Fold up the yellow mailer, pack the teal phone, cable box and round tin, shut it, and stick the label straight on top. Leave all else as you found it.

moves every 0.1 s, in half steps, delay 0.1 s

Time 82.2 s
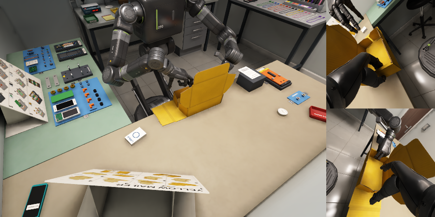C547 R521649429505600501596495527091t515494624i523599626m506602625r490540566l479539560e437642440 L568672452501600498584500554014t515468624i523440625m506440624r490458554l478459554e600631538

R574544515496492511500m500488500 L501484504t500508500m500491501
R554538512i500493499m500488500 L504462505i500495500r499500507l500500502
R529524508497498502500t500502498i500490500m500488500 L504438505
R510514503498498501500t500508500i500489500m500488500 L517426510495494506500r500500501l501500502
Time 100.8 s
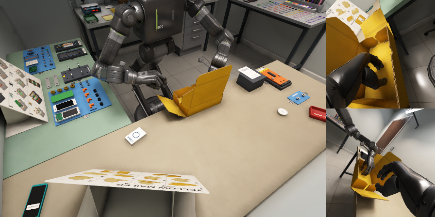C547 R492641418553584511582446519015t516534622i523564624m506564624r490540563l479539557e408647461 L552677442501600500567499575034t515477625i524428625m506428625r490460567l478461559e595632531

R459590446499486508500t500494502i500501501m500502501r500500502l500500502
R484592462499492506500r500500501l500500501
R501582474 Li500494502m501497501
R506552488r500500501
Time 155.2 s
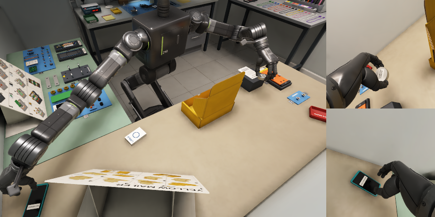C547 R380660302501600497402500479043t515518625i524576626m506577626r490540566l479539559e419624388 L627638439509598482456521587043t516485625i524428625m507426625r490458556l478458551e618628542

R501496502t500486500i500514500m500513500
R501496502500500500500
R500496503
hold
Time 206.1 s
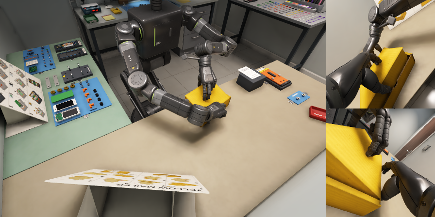C547 R564671399529593524571462560075t515501625i524591625m506592626r490540566l479539560e471630412 L550656426501599489482511598081t516502624i523405625m506407625r490460566l479461560e595635512

Rt501500499 Lm500502501
Lt496491500i501506501
Ri501501500 L500506503506502501500m499502501
L496512505511502502500t496490500i501507501
L493516508518502504500
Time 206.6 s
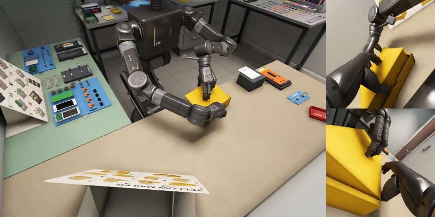C547 R564671399529593524571462560075t515502624i524592625m506592626r490540566l479539560e471630412 L550656426502599490481510598080t516501624i524406625m507407625r490460566l479461560e595635512

Ri501501501 L494518505521502504500t495490501
L494518505522502503500i501508501m500504501
Rt500499501 L496520505522502503500
L496518505520502503500t495489500m501506500
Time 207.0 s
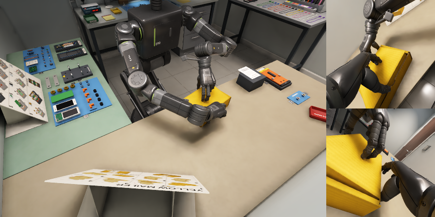C547 R564671399529593524571462560076t515501624i524593626m506592626r490540566l479539560e471630412 L549659427500600502481498598076t514498625i524409626m505405626r490460566l479461560e593634508

Lt500499500i499500500e498492491
Rt500501500 L496504505t503506499i499496499
Lt503507499i499495499
Ri500499500 Lt502505500
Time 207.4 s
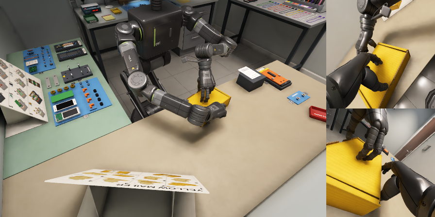C547 R564671399529593524571462560077t515501625i524594626m506592626r490540566l479539560e471630411 L548660427499600507481493598071t513495624i524411626m506408625r490460566l479461560e593632507

Ri500499499 Lt501503500m501504501
Ri500498499
R502490499t500503500m500497500 L498496504t501495500i500505500m500506500
R508470494t500509500i500494500m500491500 L498470504t500489500i500511500m500510500
R511440492t500511500i500489501m500488500 L503438508500500500500t500488500i500513500m500512500
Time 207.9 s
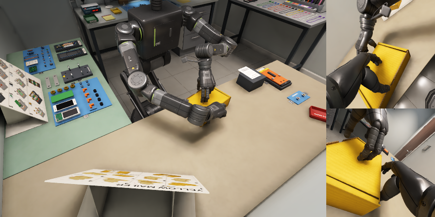C547 R564670399529593524571462560074t515502625i524591625m506591626r490540566l479539560e471630412 L548660428499600508482492598073t515498624i523409625m507410625r490460566l479461560e593632507

R503412498t499511500i500486501m500488500 L522416519493498498500t500489500i500512500m500512500
R487398502498502501500t499510500i500488500m500488500e477454480 L545420536486494495500t500489500i500512500m500512500
R465400494498510504500t500510500i500489500m500494500e450456473 L572444559477492492500t500490500i500506500m500505500
R444416475498518504500t500509500m500494500e431462472 L590470572470490490500t500492500i500505500m500505500
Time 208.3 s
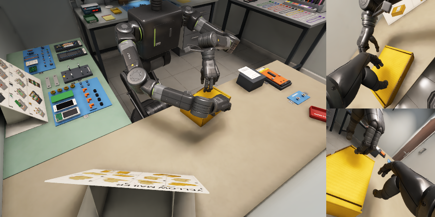C547 R565654398529593524571463560047t515515625i524577626m506577626r490540566l479539560e471622409 L553645431500600503480497598043t515483624i523425625m506426625r490460566l479461560e596626509

R425446454498526507500t500503500 L598484576469488489500t500497500i500503500m500503500
R414472440496530511500i499498500m500499500 L598484576469488489500i500501500m500501500
R409486433496532511500t500501500m500499500 L597486575469490489500t501491498i500505499m500505499r500500499l500500499e532504649
R412488434494532509500 L595486573469490489500t500499500i501500500m500501500r500499500l500501500e520496656
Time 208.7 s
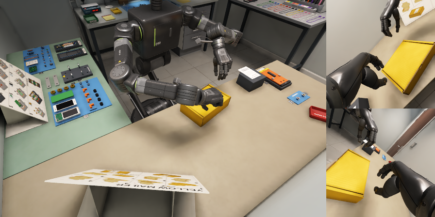C547 R550642389527595517582468547034t515522625i524570626m506571626r490540566l479539560e453616404 L573640445509598481473520594032t515477624i523430625m506430625r490460566l479461560e608629535

R409488433494534509500 L599484575469488489500t500493499i500503500m500504499r500500499l500500499
R415488437496532511500 L598484576469488489500t500503501i500499501m500499501r500500501l500500501
R429488446496526508500 L597486575469488489500
R448490461498518507500e465486504 L598486574469488489500
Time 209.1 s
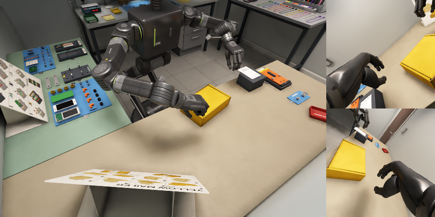C547 R531640374523597507593476527032t515523625i523570626m506571626r490540566l479539560e436613404 L594637460519590460468544584024t515471624i524433625m506433625r490460565l479461559e610627569

R473494481498510504500e481486502 L600486572469488489500t500502500m500499500
L593486570469488489500
L580490563474490489500
L557492545481494492500
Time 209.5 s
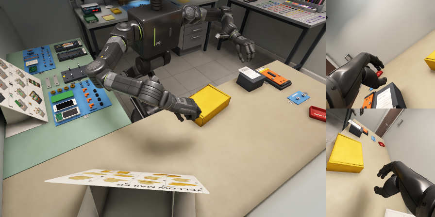C547 R524639369521598504596479519032t515523625i523570626m506571626r490540566l479539560e431611405 L618634476531575442466566567029t515475624i524432626m506431626r490460566l478461560e600609600

L527494522
L508496507
hold
hold
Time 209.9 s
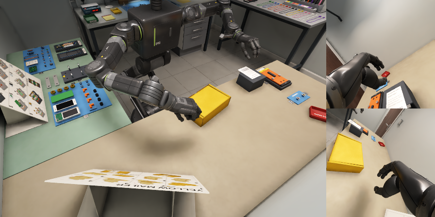C547 R524639369521598504596479519032t515523625i523570626m506571626r490540566l479539560e431611405 L623633479534571438466570562029t515475624i524432626m506431626r490460566l478461560e599605603

hold
hold
R497498500 L497496502
hold
L497496502
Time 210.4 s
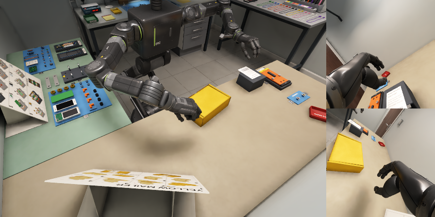C547 R524639369521598504596479519032t515523625i523570626m506571626r490540566l479539560e431611405 L623633480534571438466570562029t515475624i524432626m506431626r490460566l478461560e599605603

hold
hold
hold
R497498502 B494501503
B480503509
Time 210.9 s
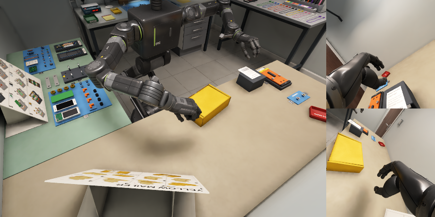C547 R524639369520598504596479519032t515523625i523570626m506571626r490540566l479539560e431611405 L623633480534571438466570562029t515475624i524432626m506431626r490460566l478461560e598605604

B466506515
B460507517
B464506515
B478503509
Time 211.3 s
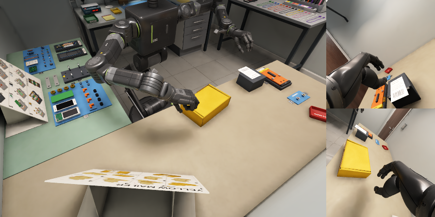C547 R523638384521598504595479523032t515523625i523570626m506571626r490540566l479539560e429611413 L617632499537571440464571561029t515475624i524432626m506431626r490460566l478461560e590603618

hold
L508506481501500502500
hold
hold
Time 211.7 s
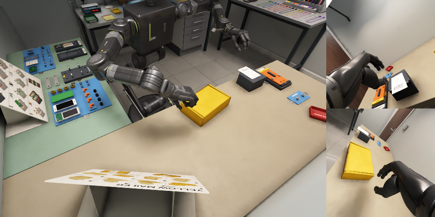C547 R524640386520598505595479524032t515523625i523570626m506571626r490540566l479539560e429611417 L617633502537571440463570560029t515475624i524432626m506431626r490460566l478461560e586605624

hold
hold
R498498501
hold
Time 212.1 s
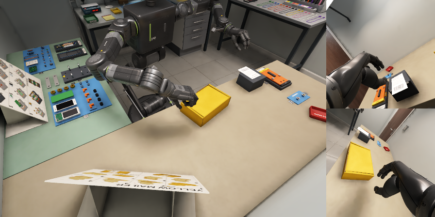C547 R523639387520598505595479524032t515523625i523570626m506571626r490540566l479539560e429611417 L616632503537571440463571560029t515475624i524432626m506431626r490460566l478461560e586604624

hold
hold
L498522504494500495500
L499546506486500491500
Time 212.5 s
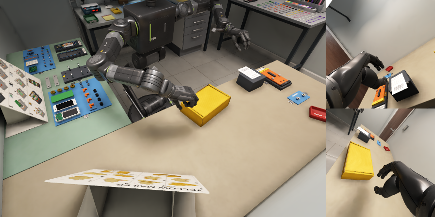C547 R523639386520598505595479524032t515523625i523570626m506571626r490540566l479539560e429611417 L617634502538569439464572559029t515475624i524432626m506431626r490460566l478461560e586605624

L499566506480500487500
L499574506476500485500
L498580507475500484500
L496578505478500487500
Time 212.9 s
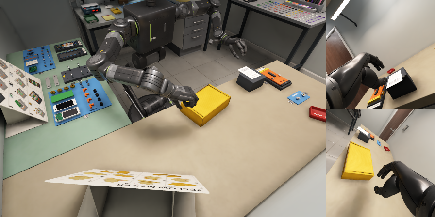C547 R523639386520598505595479524032t515523625i523570626m506571626r490540566l479539560e429611417 L617649503544555429471584547029t515475624i524432626m506431626r490460566l478461560e587614622

L497574502484500489500
L501554494492502493500
L506530485
L512510479499500498500
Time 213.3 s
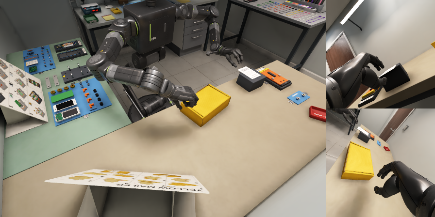C547 R523639386520598505595479524032t515523625i523570626m506571626r490540566l479539560e429611417 L618660502546547425475588540029t515475624i524432626m506431626r490460566l478461560e586625619

L515500476
L515498476
L514498475
L515498476
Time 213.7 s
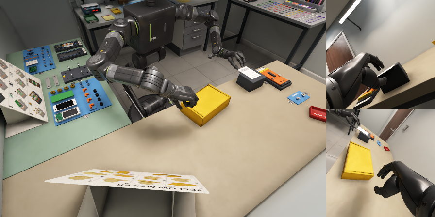C547 R523639386520598505595479524032t515523625i523570626m506571626r490540566l479539560e429611417 L621662497546547425476588540029t515475624i524432626m506431626r490460566l478461560e587630615

L515498476
L511498484
L502498493
hold
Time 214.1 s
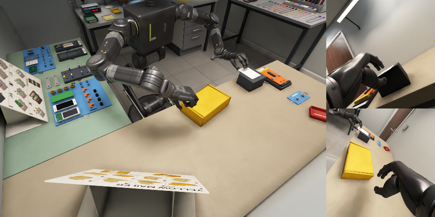C547 R523639386520598505595479524032t515523625i523570626m506571626r490540566l479539560e429611417 L624662493546547425476588540029t515475624i524432626m506431626r490460566l478461560e587635612

hold
Lt500499500i500502500m500502500
Lt500495500i500506500m500506500
Li500506500
Lt500495500i500507500m500506500
